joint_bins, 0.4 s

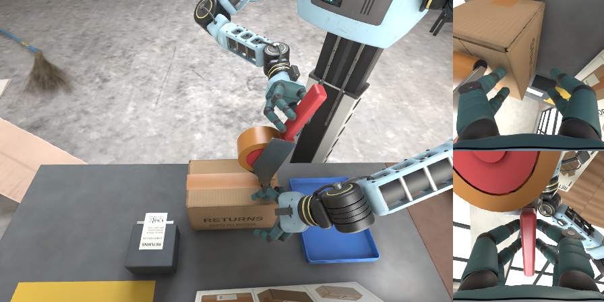R joints 43 31 -79 118 -35 -36 -27, 467 101 376, 70 71 0, -68 67 -31, 15, tips 19 -16 130, 19 15 131, -19 16 131, -19 -15 131. L joints 63 39 -84 67 -70 49 63, 575 140 165, 16 -59 -79, 65 66 -36, 67, tips 19 41 131, 19 -42 131, -19 -41 131, -19 41 131. Torso joints 841. Base. Camera 823 242 739, -45 -41 -79, -68 73 1

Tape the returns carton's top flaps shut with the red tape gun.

122 110 119 128 118 110 115 1 128 128 128 128 128 128 128 128 128 128 128 128 128 128 128 128 128 128 128 120 128 128 128 128 128 128 128 128 128 128 128 128 128 128 128 128
